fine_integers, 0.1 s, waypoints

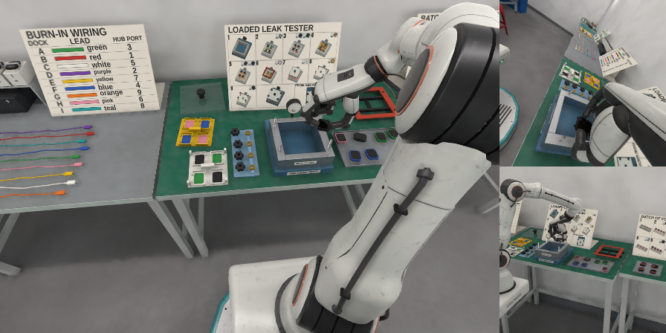R 520 -127 144, -1 1 -100, 29 96 1, 17, tips 24 39 155, 24 92 157, 9 64 89, -14 60 80, -31 59 73. Base. Head -6 54. Camera 14 148 673, 59 -6 -81, -10 -99 0
51985,-12732,14415,-4598,-30961,-188,1732,2387,3917,15457,2436,9178,15657,887,6381,8888,-1410,6020,7962,-3126,5911,7274,0,0,0,-1045,9410

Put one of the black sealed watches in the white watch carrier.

52236,-8781,14602,-4795,-30910,-405,141,2430,4711,15159,2555,8380,15349,886,6323,8946,-1427,6053,7915,-3055,5874,7305,38,-21,-2,-1060,9408
